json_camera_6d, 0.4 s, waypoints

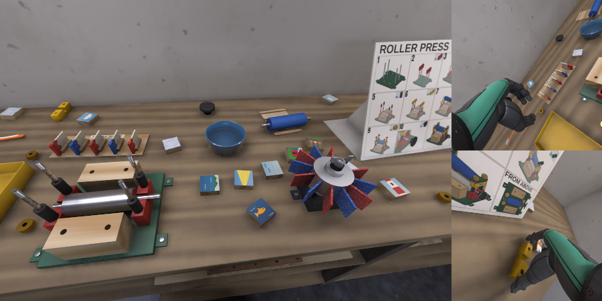R 770 50 489, 19 79 59, 60 -57 57, 96, tips 15 -10 124, 24 104 125, 6 104 125, -10 40 66, -22 39 60. L -499 -100 296, -2 71 71, -32 67 -68, 28, tips 15 -26 124, 24 -68 125, 6 -69 126, -10 -40 66, -21 -39 60. Base. Head -7 36. Camera 393, 2 -70 -71
{"right": {"position": [0.770, 0.050, 0.489], "rotation": [-0.778, -0.241, 0.580, 0.597, -0.567, 0.567], "gripper": 0.096, "thumb": [0.015, -0.010, 0.124], "index": [0.024, 0.104, 0.125], "middle": [0.006, 0.104, 0.125], "ring": [-0.010, 0.040, 0.066], "little": [-0.022, 0.039, 0.060]}, "left": {"position": [-0.499, -0.100, 0.296], "rotation": [0.948, 0.238, -0.209, -0.316, 0.666, -0.675], "gripper": 0.028, "thumb": [0.015, -0.026, 0.124], "index": [0.024, -0.068, 0.125], "middle": [0.006, -0.069, 0.126], "ring": [-0.010, -0.040, 0.066], "little": [-0.021, -0.039, 0.060]}, "base": [0.000, 0.000, 0.000], "head": [-0.121, 0.621]}

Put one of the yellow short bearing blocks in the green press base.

{"right": {"position": [0.771, 0.052, 0.490], "rotation": [-0.778, -0.241, 0.580, 0.597, -0.569, 0.565], "gripper": 0.087, "thumb": [0.015, -0.002, 0.124], "index": [0.024, 0.096, 0.126], "middle": [0.007, 0.096, 0.125], "ring": [-0.010, 0.041, 0.066], "little": [-0.021, 0.039, 0.060]}, "left": {"position": [-0.499, -0.100, 0.296], "rotation": [0.948, 0.238, -0.209, -0.316, 0.666, -0.675], "gripper": 0.029, "thumb": [0.015, -0.025, 0.124], "index": [0.024, -0.068, 0.125], "middle": [0.006, -0.069, 0.126], "ring": [-0.010, -0.040, 0.066], "little": [-0.021, -0.039, 0.060]}, "base": [0.000, 0.000, 0.000], "head": [-0.123, 0.621]}
